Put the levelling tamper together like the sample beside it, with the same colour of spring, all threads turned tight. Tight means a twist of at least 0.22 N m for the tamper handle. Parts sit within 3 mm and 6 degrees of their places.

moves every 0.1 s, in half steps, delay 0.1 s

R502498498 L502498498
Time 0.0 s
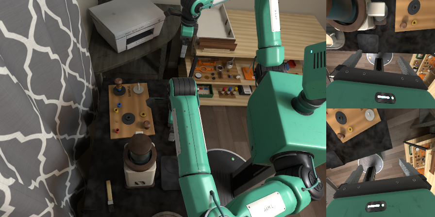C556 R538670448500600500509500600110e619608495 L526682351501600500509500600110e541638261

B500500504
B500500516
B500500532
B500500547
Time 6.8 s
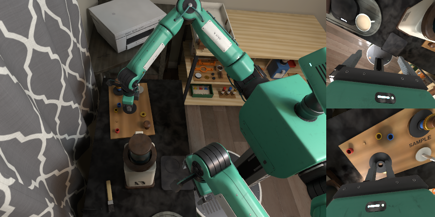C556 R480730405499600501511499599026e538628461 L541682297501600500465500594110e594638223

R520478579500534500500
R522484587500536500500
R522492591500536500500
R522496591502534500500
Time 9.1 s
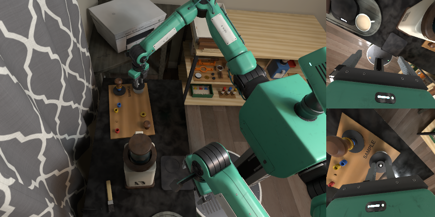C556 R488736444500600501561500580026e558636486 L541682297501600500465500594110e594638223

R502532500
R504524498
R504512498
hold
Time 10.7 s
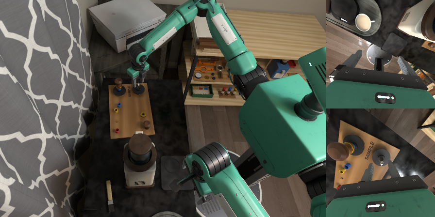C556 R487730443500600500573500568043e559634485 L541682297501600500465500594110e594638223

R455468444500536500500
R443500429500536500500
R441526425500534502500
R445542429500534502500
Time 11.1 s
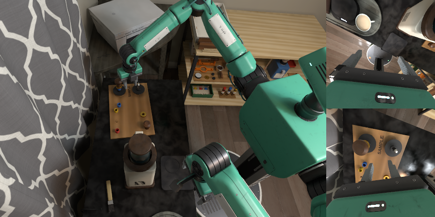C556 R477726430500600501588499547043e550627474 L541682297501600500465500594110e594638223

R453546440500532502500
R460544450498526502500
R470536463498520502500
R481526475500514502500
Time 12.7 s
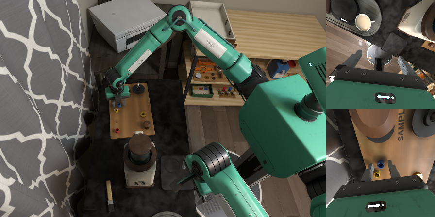C556 R464747415500600501598500521043e530635452 L541682297501600500465500594110e594638223

hold
hold
R504496498500500500469
hold
hold
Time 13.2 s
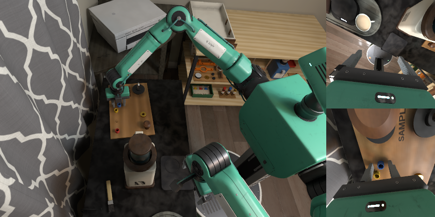C556 R464747415500600501598500521040e529635452 L541682297501600500465500594110e594638223

R502498500
hold
hold
R502488500500496500504
R504468500500490500500
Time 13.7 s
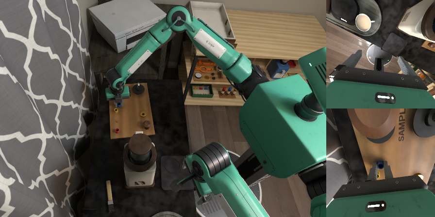C556 R464747416500600501598500522019e529635452 L541682297501600500465500594110e594638223

R508448504500482500500
R515434513500472500500
R525434523500468500500
R532444534500466500500
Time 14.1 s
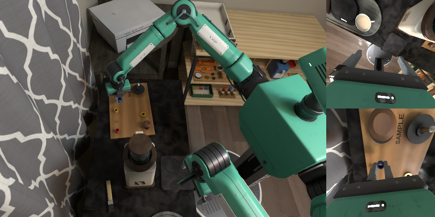C556 R466736418500600500593500537019e534632456 L541682297501600500465500594110e594638223

R540456546502466500500
R547466554502466498500
R553474559500466498500e551500560
R557482563500466498500
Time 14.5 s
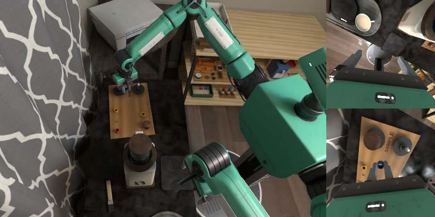C556 R475728428500600501580500560019e544629469 L541682297501600500465500594110e594638223

R555488563502468500500
R549494556502472500500
R540496544502480498500
R529498527502486498500
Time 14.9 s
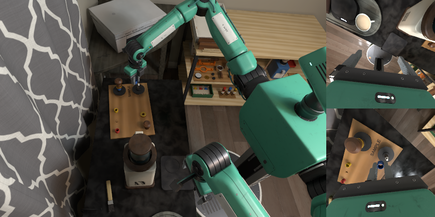C556 R485726441499600500565500576019e557632484 L541682297501600500465500594110e594638223

R517498515
R508498506500498500500
hold
hold
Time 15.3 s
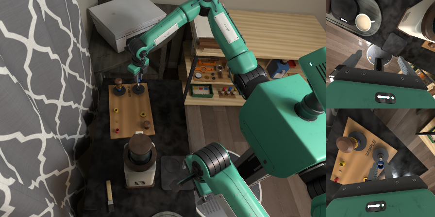C556 R488726444500600501561499579019e562634488 L541682297501600500465500594110e594638223

hold
R504508498
R506520500
R504526500
R504526500
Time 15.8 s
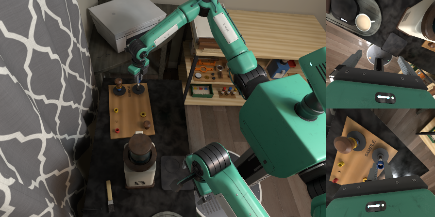C556 R488728444500600501561499579019e561635488 L541682297501600500465500594110e594638223

R504524500
R504524498
R502526498
R502534500
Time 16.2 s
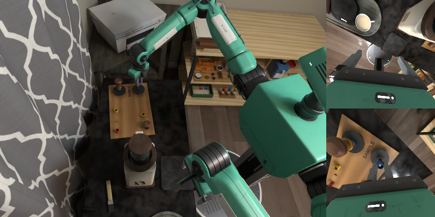C556 R488734444500600501561500579020e560637488 L541682297501600500465500594110e594638223

R502528500
R504520500
R504508498
hold
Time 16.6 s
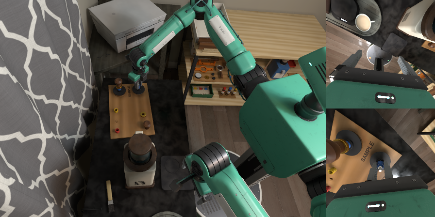C556 R488741444500600501561499579019e557639487 L541682297501600500465500594110e594638223

hold
R502498500
R502498500500500500533
hold
hold
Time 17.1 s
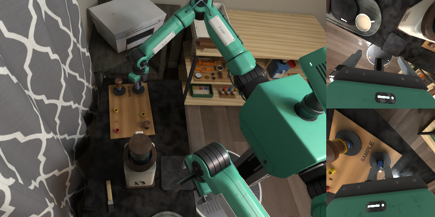C556 R488741444500600501561499579019e557639487 L541682297501600500465500594110e594638223

hold
R504494498
R504476498500494500500
R504456496500488500500
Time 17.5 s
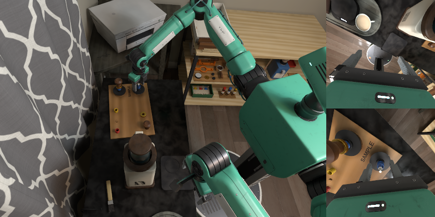C556 R488741444500600501561499579052e557639487 L541682297501600500465500594110e594638223

R505432484500480502500
R510420466500472500500
R517440439502470500500
R522472415502470500500
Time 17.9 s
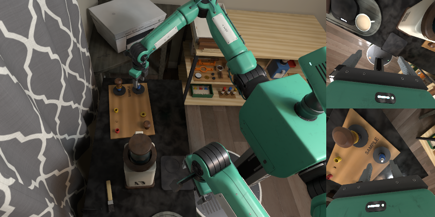C556 R489728441500600500549500587052e561636488 L541682297501600500465500594110e594638223

R522508407500472500500
R520530407500474500500
R520546413500474500500
R520552419498474500500
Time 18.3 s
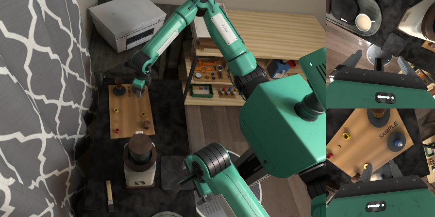C556 R493728422499600502530499596052e553630479 L541682297501600500465500594110e594638223

R517548431498478500500
R515542445498482500500
R512530461498488500500
R509518474498492500500
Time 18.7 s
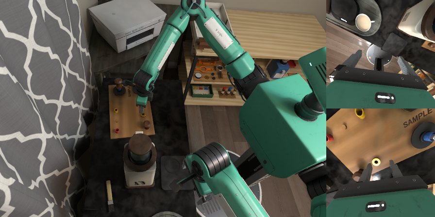C556 R496739407500600501513499599052e542630468 L541682297501600500465500594110e594638223

R505508488
hold
R502498500
hold
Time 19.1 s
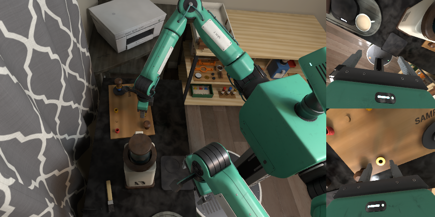C556 R497742404500600500509500600052e540631465 L541682297501600500465500594110e594638223

R504500500
R502512500
R502524500
R502526500
R502520500
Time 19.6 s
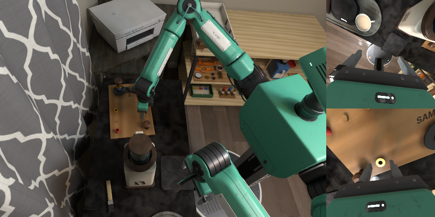C556 R497745404500600500509500600052e538632464 L541682297501600500465500594110e594638223

R504510500
hold
hold
hold
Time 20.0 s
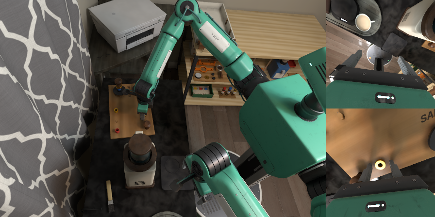C556 R497748404500600500509500600052e537633463 L541682297501600500465500594110e594638223

R502498498502500500471
hold
hold
hold
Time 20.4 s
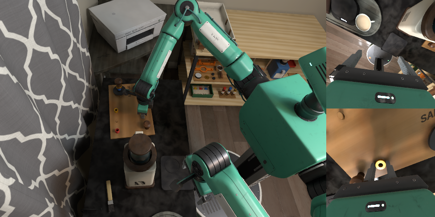C556 R497748404500600501509499600031e537633463 L541682297501600500465500594110e594638223

R502494500
R502480500
R502460502500498500500
R499436514500494500500
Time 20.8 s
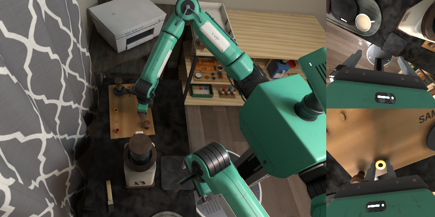C556 R497745404500600501509499600031e538632463 L541682297501600500465500594110e594638223

R497424530500492500500
R492428552500492500500
R487442569500492500500
R484458581500494500500
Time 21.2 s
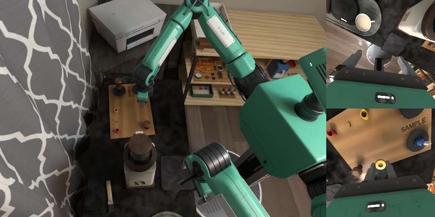C556 R495731412500600501504500600031e547630472 L541682297501600500465500594110e594638223

R484472587502494500500
R482482589502494500500
R484490587502494500500
R486494575502494500500
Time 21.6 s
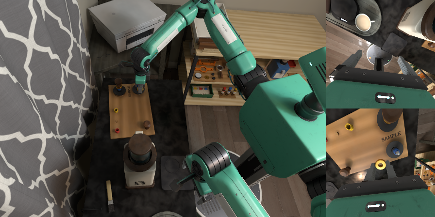C556 R491726431500600500499500600031e557635485 L541682297501600500465500594110e594638223

R489496564
R492498544502498500500
R497498526
R499496512
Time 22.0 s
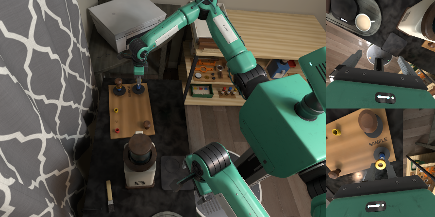C556 R488726443500600501496499600031e562641491 L541682297501600500465500594110e594638223

hold
hold
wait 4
R502510498
R502524498
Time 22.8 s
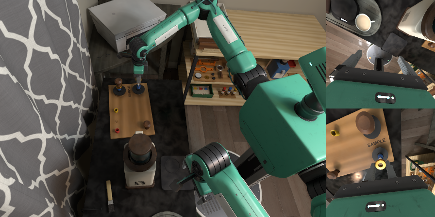C556 R488725444500600501496499600031e563642492 L541682297501600500465500594110e594638223

R502528498500498502500
R504524498
R504522498
R504520500
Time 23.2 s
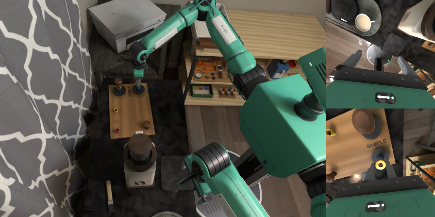C556 R488731444499600501495499600031e561643491 L541682297501600500465500594110e594638223

R502518500
R502516500
hold
R504500498
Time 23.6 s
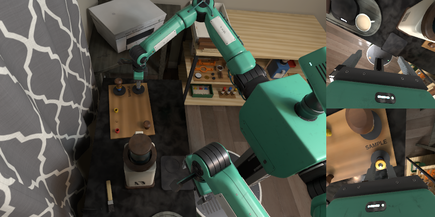C556 R488736444499600501495499600031e560644491 L541682297501600500465500594110e594638223

hold
hold
R504500500500500500529
hold
R502498498
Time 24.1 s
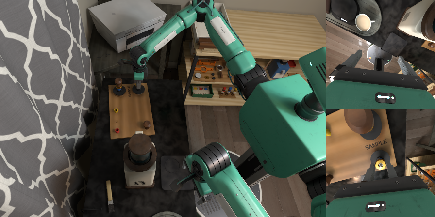C556 R488737444499600501495499600045e560644491 L541682297501600500465500594110e594638223

hold
R502492498
R504476498
R506460490
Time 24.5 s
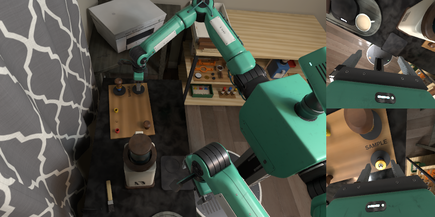C556 R488736444499600501495499600060e560644491 L541682297501600500465500594110e594638223

R512452463500498500500
R517454435500496500500
R524470415
R527486405500498500500
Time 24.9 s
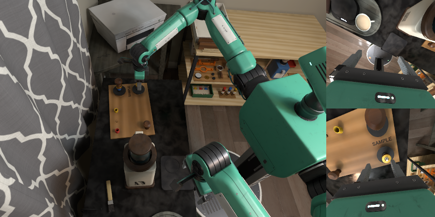C556 R490728436499600501494499600060e560639489 L541682297501600500465500594110e594638223

R527496403
R527502403500496500500
R527508403
R527512403498496500500
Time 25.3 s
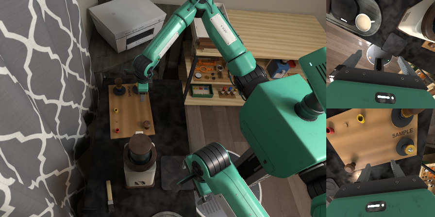C556 R495727416499600502492498600060e551630478 L541682297501600500465500594110e594638223

R525514405
R524516409498498500500
R522514421498498500500
R517510435
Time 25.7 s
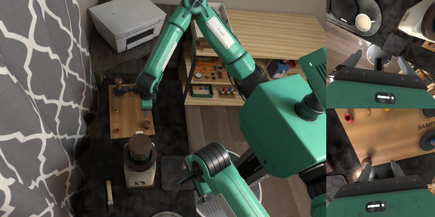C556 R500730396500600501490499599060e541625462 L541682297501600500465500594110e594638223

R514506455498498500500
R509504470e483510481
R507502486e490512494
Re494508498
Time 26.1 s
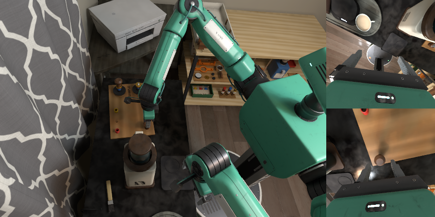C556 R503732385500600501489499599060e536624454 L541682297501600500465500594110e594638223

R502496500
hold
R502500500
R502512500
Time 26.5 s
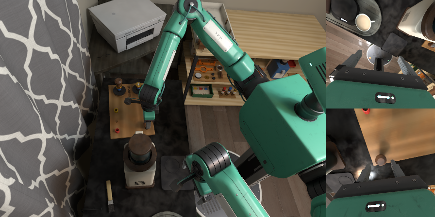C556 R503732385500600500488500599060e536625454 L541682297501600500465500594110e594638223

R502526502
R502536502
R502538502
R502530500
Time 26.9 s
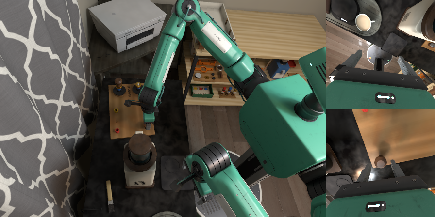C556 R503738385500600501489499599060e534627453 L541682297501600500465500594110e594638223

R502518500
R502508500
hold
hold
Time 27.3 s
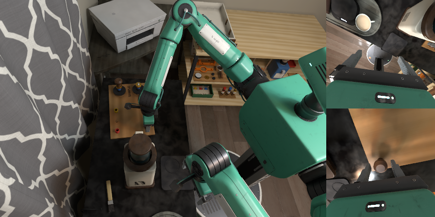C556 R503743385500600500488500599060e532629451 L541682297501600500465500594110e594638223

hold
R502498500502500500469
hold
hold
hold
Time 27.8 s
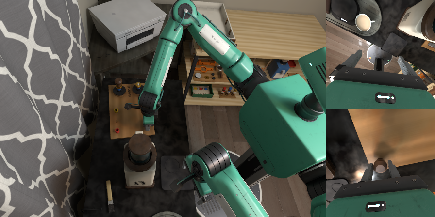C556 R503743385500600501488499599039e532629451 L541682297501600500465500594110e594638223

R504486500
R504464500
R500440510
R495420528
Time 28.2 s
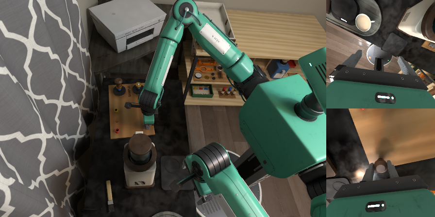C556 R503740385500600501489499599038e533627452 L541682297501600500465500594110e594638223

R490420552
R484436575
R480456591500500500500
R477470599
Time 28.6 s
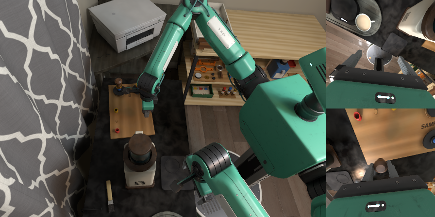C556 R500724396500600501488499599038e544625465 L541682297501600500465500594110e594638223

R477482603
R477490603
R475496603
R475498603
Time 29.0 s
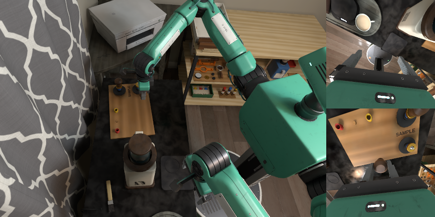C556 R495720417500600500488500599038e555632481 L541682297501600500465500594110e594638223

R479498595
R482498583
R487498565
R492498544
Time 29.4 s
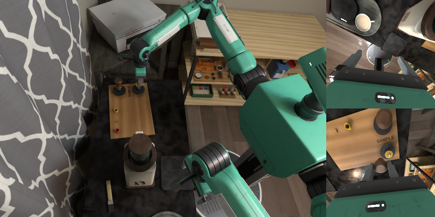C556 R490720438500600500488500599038e563641491 L541682297501600500465500594110e594638223

R497498524
hold
R502498500
hold
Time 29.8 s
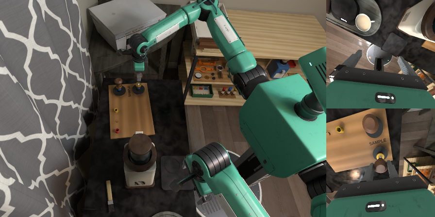C556 R488720444500600501488499599038e565644494 L541682297501600500465500594110e594638223

hold
hold
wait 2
R504508498
R504518498
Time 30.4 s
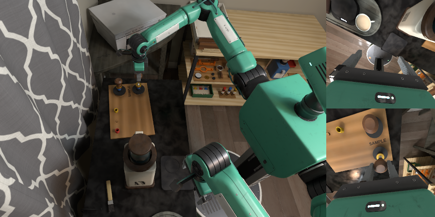C556 R488720444500600501488499599038e564644493 L541682297501600500465500594110e594638223

R502522500
R502520500
R504518498
R504512498
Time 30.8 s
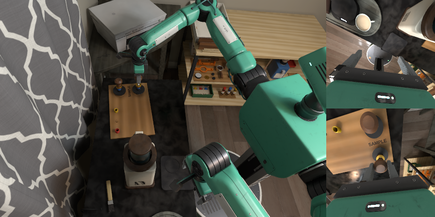C556 R488725444500600501488499599038e563645493 L541682297501600500465500594110e594638223

R504506500
R502500500
hold
hold
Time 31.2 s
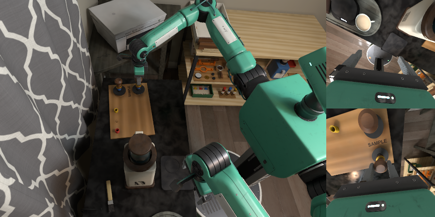C556 R488727444500600501488499599038e563645493 L541682297501600500465500594110e594638223

R504502498500516500500
R504506498500538500500e494500496
R504506500500568502500
R502506500500596502500
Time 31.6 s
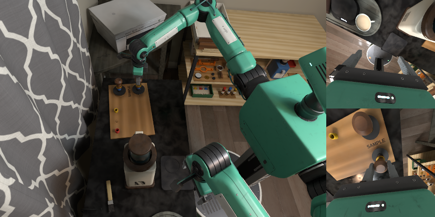C556 R488728444500600501508499600038e562645493 L541682297501600500465500594110e594638223

R502506500500610500500
R504504500498614502500
R504504500498614502500
R502504500498614502500
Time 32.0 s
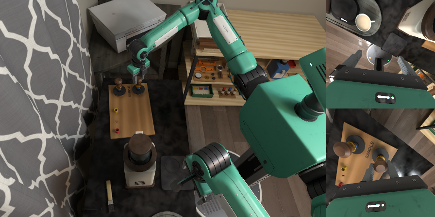C556 R488728444500600501577500563038e562641491 L541682297501600500465500594110e594639223

R502504498500614502500
R502504498500612502500
R502504498500612502500
R502504500500614502500
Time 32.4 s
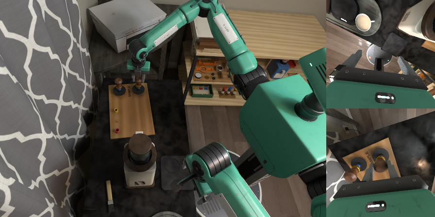C556 R488728444500600501599500486038e561636488 L541682297501600500465500594110e594639223

R502504500500614502500
R502504500500614504500
R502504500500612502500
R502502500500612502500
